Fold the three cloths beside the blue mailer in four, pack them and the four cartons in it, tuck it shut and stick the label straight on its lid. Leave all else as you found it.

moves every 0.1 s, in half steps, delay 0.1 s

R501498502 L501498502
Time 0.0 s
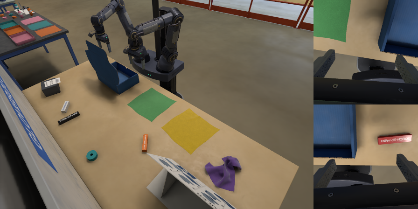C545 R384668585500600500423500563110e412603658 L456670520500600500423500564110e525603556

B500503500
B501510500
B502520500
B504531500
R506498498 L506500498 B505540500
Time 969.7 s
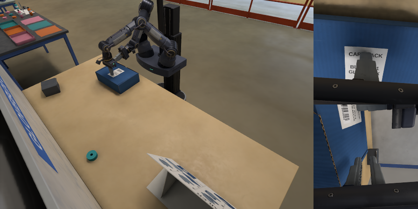C545 R397685575432527432480404481025e470601638 L400696536499600500426500567000e462618581

R436478561510516491500
R436476561510516491518
R434478562509516489500 L501506502
R436478561508514487523
R438478560508514487500
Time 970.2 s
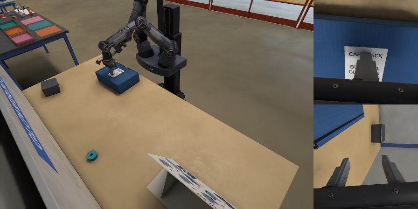C545 R379679591427540445467408476064e460595656 L400696536499600499426500567000e462618581

R438478560508514487523 L501504502
R440476560509514489500
R441476559509512489516
R450480552507510489500
R459484543506510492504
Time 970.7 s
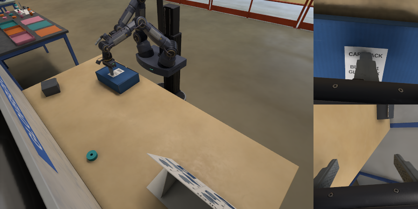C545 R362674608427553457454415474106e457594665 L400696536499600499426500567000e462618581

R475488527
R486492515501504497500
R494496508501502497500
hold
hold
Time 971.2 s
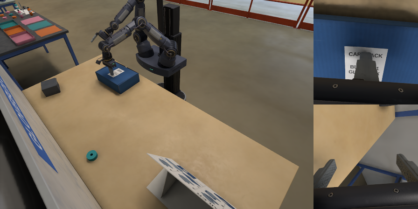C545 R357672613428558462449418473110e457594666 L400696536499600499426500567000e462618581

R502498499
hold
hold
R502498499
hold
R502500499
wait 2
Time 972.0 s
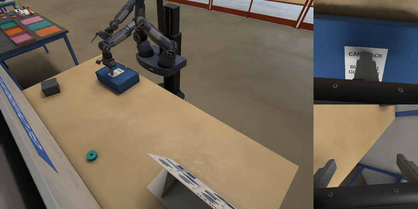C545 R357672613428557462449418473110e457594665 L400696536499600499426500567000e462618581

R503498501
L503506503
hold
L506506506
L509506510
L510506511
L513506513
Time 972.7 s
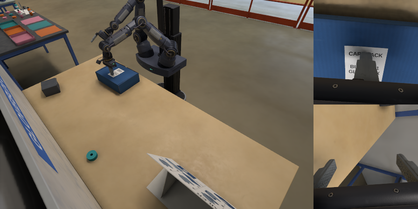C545 R357672613428557462449418473110e457594665 L401696536499600499426500567000e463617582

L513506513
L513508513
L513506515
L515506514
L515506514
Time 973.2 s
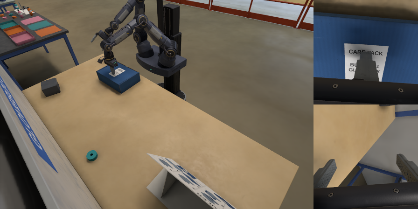C545 R357672613428557462449418473110e457594665 L403696539499600499426500567000e464615583

L515506514
L513506513
L513506513
L512506511
L512506511
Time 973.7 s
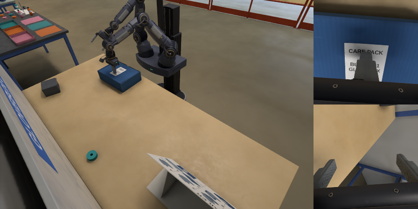C545 R357672613428557462449418473110e457594665 L405696541498600499426500567000e466613585

L511506507
L509506508
hold
hold
hold
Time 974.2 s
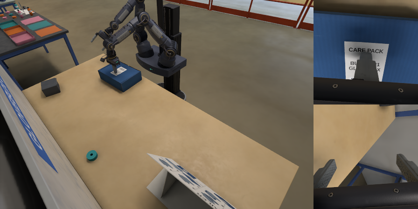C545 R357672613428557462449418473110e457594665 L406696542498600499426500567000e467612586

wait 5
L505506503503500497500
L504506501
L504506499503500497500
L501506496
L498506492
L494506489
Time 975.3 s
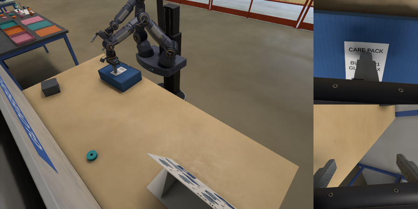C545 R357672613428557462449418473110e457594665 L406696542500600501426500567000e466613585

L494506489
L492506488
L492504488
L492504488
L492506488
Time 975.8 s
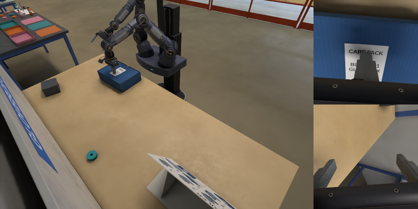C545 R357672613428557462449418473110e457594665 L404696539500600501426500567000e464615583

L492506490
L492504490
L494504489
L495506491
L496504493
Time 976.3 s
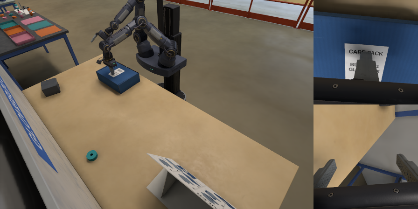C545 R357672613428557462449418473110e457594665 L401696537500600501426500567000e462617581

hold
L499504496
hold
L501506497
hold
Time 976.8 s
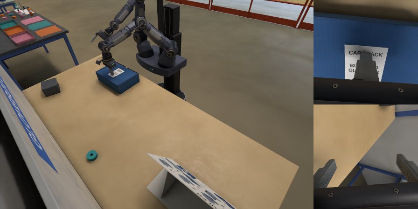C545 R357672613428557462449418473110e457594665 L400696536500600501426500567000e462618580

hold
L501502497
L501496497498500501500
L504490501
L509486510
L516488518
L521492525
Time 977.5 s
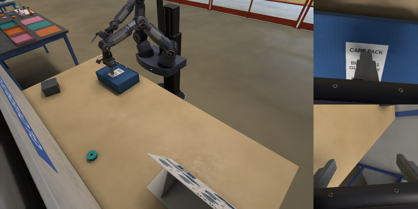C545 R357672613428557462449418473110e457594665 L401695537500600500426500567000e463617581

L523498526
L522504522
L518508515
L509508510
L506508504
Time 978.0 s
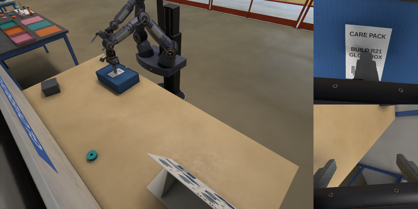C545 R357672613428557462449418473110e457594665 L406696542500600500426500567000e467612585

L503506501
L500504500
hold
hold
hold
L500504500
hold
L500506500
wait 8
L500504500
hold
L500506500
hold
hold
hold
L500500500
L501496502
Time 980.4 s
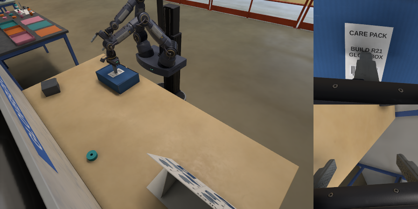C545 R357672613428557462449418473110e457594665 L407696542500600500426500567000e467612585

L504490505
L510486511
L519488519
L523492524
L525498525
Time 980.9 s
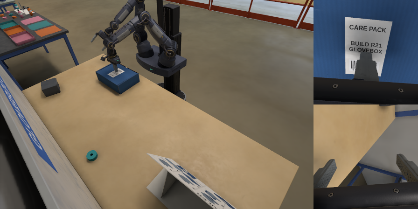C545 R357672613428557462449418473110e457594665 L408695545500600500426500567000e470610586

L525506525
L516508518
L509508510
L505508503
L503508501
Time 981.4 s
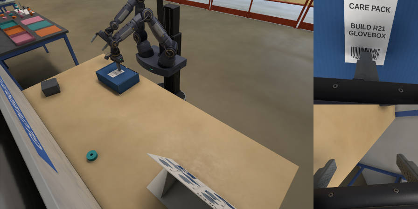C545 R357672613428557462449418473110e457594665 L413696550500600500426500567000e474607589

hold
hold
hold
L503504501
L503506501
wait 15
L503498501
L503486501
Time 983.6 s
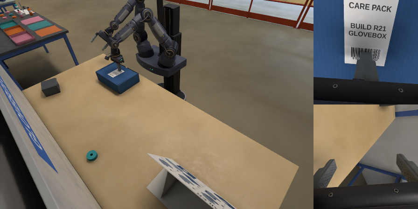C545 R357672613428557462449418473110e457594665 L413697550500600500426500567000e473607589

L503462501
L503442501500498500522
L510428499
L520422498500500500540
L532420496500500500540
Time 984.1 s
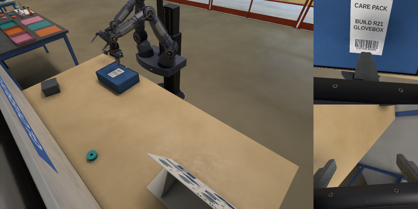C545 R357672613428557462449418473110e457594665 L414683550500600500425500567000e478605589

L540426493500500500540
L546438491497500503540
L550448492492500507540e562476509
L556454492490500508530e571476511
L564456490490500508533e583478502
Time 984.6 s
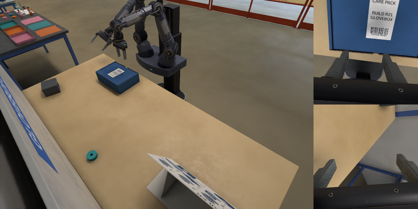C545 R357672613428557462449418473110e457594665 L426666548496600496425500567068e493598590

L574460488490500508500
L578464489490500508517
L576472488490500508500
L568482490492500507504
L553490493493500504500
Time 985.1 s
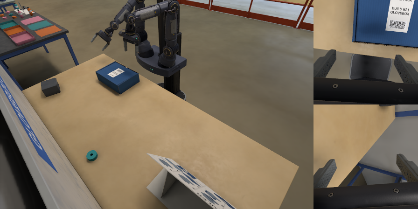C545 R357672613428557462449418473110e457594665 L445657544488598487426500567110e520594586

L534494495
L515498499
hold
hold
hold
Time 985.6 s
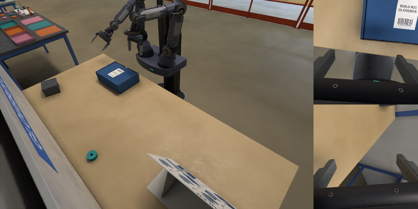C545 R357672613428557462449418473110e457594665 L451656543487598485426501567110e532596580

L496500501500500500496
L489504499502500499483
L478508497503500497500
L467514494503500497463
L453522492505500496500
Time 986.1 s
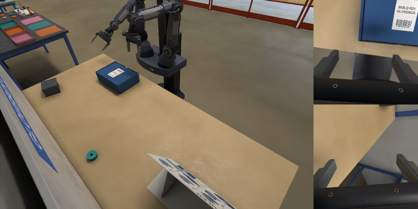C545 R357672613428557462449418473110e457594665 L447657542489598486425501567089e526595583

L446526490507500496470
L444530491506500494500
L446532488506500494472
L448534488507500496500
L448536488507502496472
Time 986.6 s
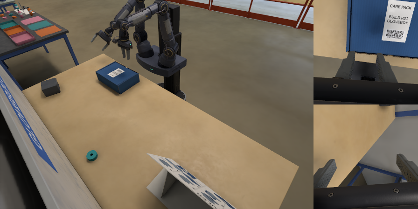C545 R357672613428557462449418473110e457594665 L431667539495600493425501567032e497597587

L450536489507502496500e423526489
L450538489507500496482
L451540486507500496500
L453540484
L450542483502500499500
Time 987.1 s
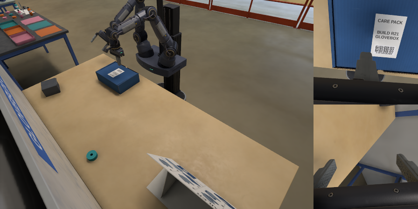C545 R357672613428557462449418473110e457594665 L418677536500600499426500567000e481603584

L450542483
L455546483
L462548485
L478544490
L490538495
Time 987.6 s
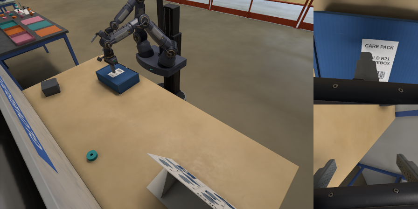C545 R357672613428557462449418473110e457594665 L405691531500600500426500567000e466615578

L497526497
L497516499
L500506500
hold
hold
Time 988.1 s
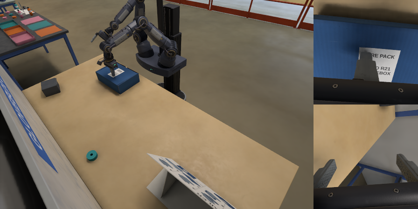C545 R357672613428557462449418473110e457594665 L404695531500600500426500567000e464616577

L503500501
L503502501
L503504501
L502506499
L502508499
L502508499
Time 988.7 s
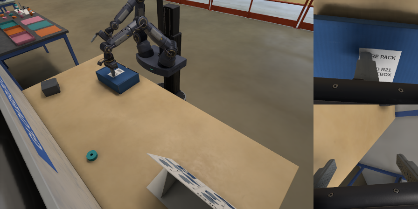C545 R357672613428557462449418473110e457594665 L404696531500600500426500567000e464616577

L503508501
hold
hold
L503506501
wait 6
L503504501
hold
L503506501
hold
hold
L503500501
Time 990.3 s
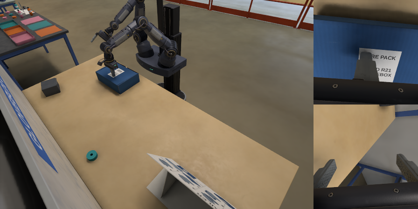C545 R357672613428557462449418473110e457594665 L404696531499600499426500567000e464616577

L503494501501500497540
L499488503
L496486506
L493488511
L490492516
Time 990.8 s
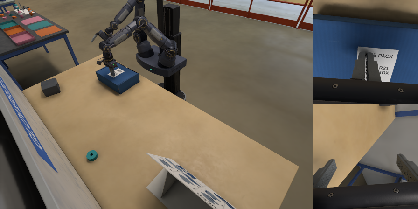C545 R357672613428557462449418473110e457594665 L404694531501600500426501567010e464617577

L488496514
L489500512
L494502508
L498502507
L499504504
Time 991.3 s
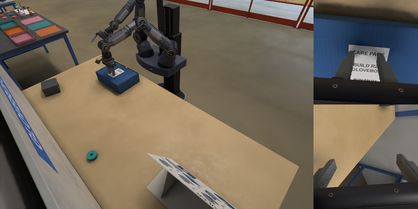C545 R357672613428557462449418473110e457594665 L401694535501600500426501567040e463617579

L499504503
L501504502
L501506502
L501506502
L502504499
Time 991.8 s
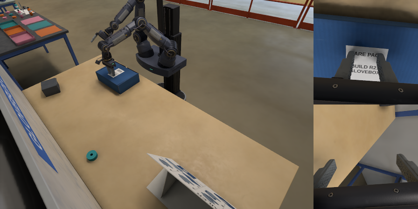C545 R357672613428557462449418473110e457594665 L400696535501600500426501567040e462618579

L502502499
L503500501
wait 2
L503502501
L503506501
L503508501
L503510501
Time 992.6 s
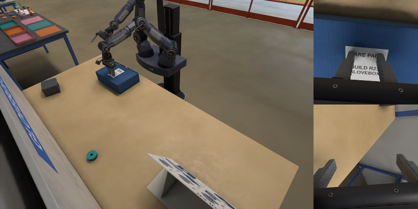C545 R357672613428557462449418473110e457594665 L400696535500600500426500567040e462618579

hold
hold
L503512501
hold
L503510501
hold
L503510501502500499500
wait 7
L503506501
L503500501
L506494504
L512488511
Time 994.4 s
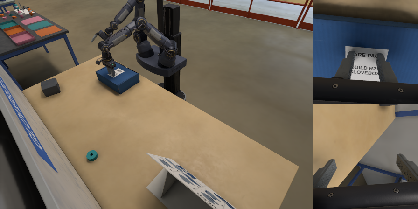C545 R357672613428558462449418473110e457594665 L400696535500600500426500567040e462618579

L519486519
L525492524
L526502527
L525508525
L516510518
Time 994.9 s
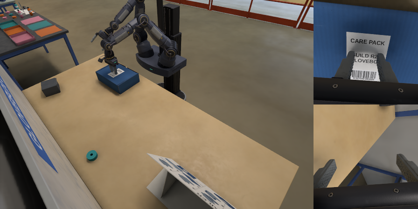C545 R357672613428557462449418473110e457594665 L405695540500600500426500567040e467613582

L509508508
L503506503
L501504502
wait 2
L501506502
L501508502
L501510502
hold
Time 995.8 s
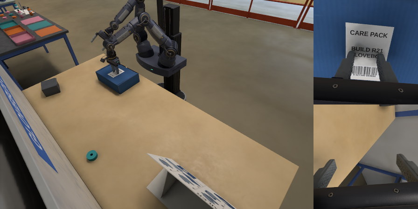C545 R357672613428557462449418473110e457594665 L407697542500600500426500567040e468612584

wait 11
L501512502
hold
hold
L501506502501498497500
L503500501
L506494504
L509488510
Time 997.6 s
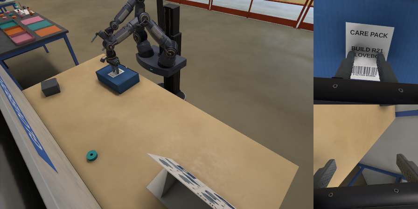C545 R357672613428558462449418473110e457594665 L407696542501600500425500567040e468612584

L517488520
L523492524
L525500525
L525508525
L516510518
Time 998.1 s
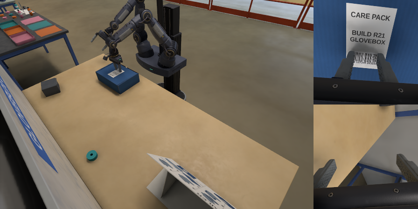C545 R357672613428557462449418473110e457594665 L412695548501600500425500567040e472608587

L509508508
L503506501
L501504502
hold
hold
L503506501
L503508501
hold
L503510501
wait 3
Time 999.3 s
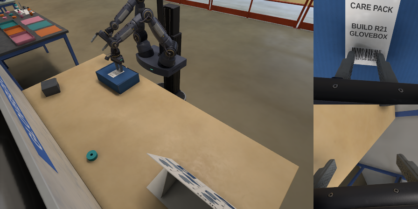C545 R357672613428557462449418473110e457594665 L413697549500600500425500567040e474607588

hold
L503508501
hold
L503510501
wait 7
L503500501
L503490501
L503470501500502500500
L502450499501502502513
L508434499500502500500
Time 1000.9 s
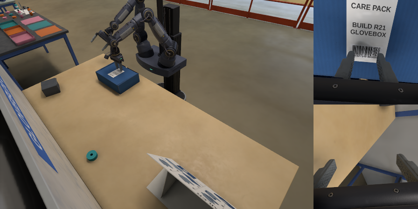C545 R357672613428557462449418473110e457594665 L413693550501600500426500567040e475607588

L516424497500500500528
L526422496500500500500
L536426495498500501530
L542438495496500501500
L546448493495500504509
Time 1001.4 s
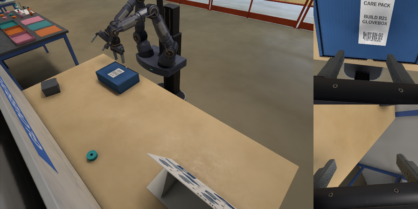C545 R357672613428557462449418473110e457594665 L419673548500600499426500567078e485601587

L550456492494500506500e561478507
L556458492492500507508
L563460492490500508500
L571464492490500508509
L577470492492500507500
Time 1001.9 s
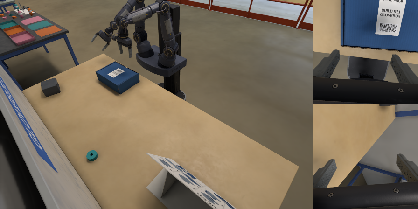C545 R357672613428557462449418473110e457594665 L436660546492599491426500567103e510594587

L582474492492500507505
L575482492493500504500
L567488493495500504500
L547494495494500502500
L529498499496500501500
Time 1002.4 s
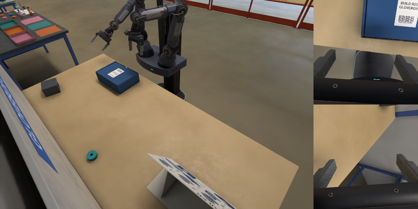C545 R357672613428557462449418473110e456594665 L454656543487598486426500568108e534596577

L513498502
hold
hold
L501500502
hold
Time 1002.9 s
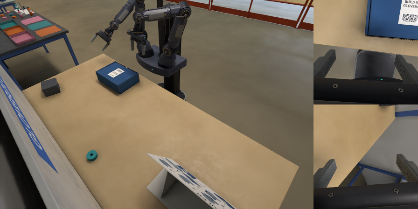C545 R357672613428557462449418473110e457594665 L456656543487598484426501568108e540599573

hold
L501500502
hold
hold
hold
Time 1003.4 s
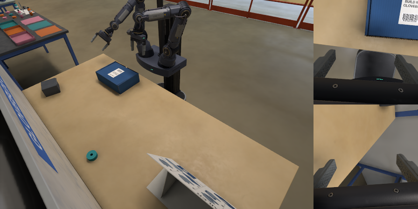C545 R357672613428557462449418473110e457594665 L456656543487598485426501568108e539599573

hold
